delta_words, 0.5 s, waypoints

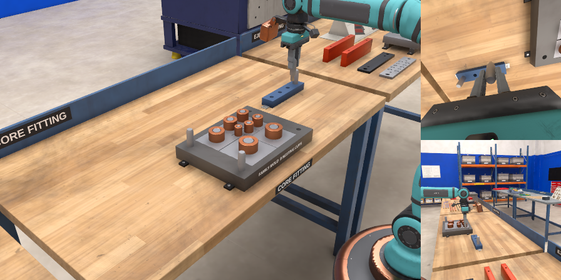R 282 586 1489, 0 100 0, -67 0 -74, 21. Camera 1619, -1 51 86, 100 2 0

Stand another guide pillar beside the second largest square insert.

R left 9 down 39 near 208 tipaway 0 close 21
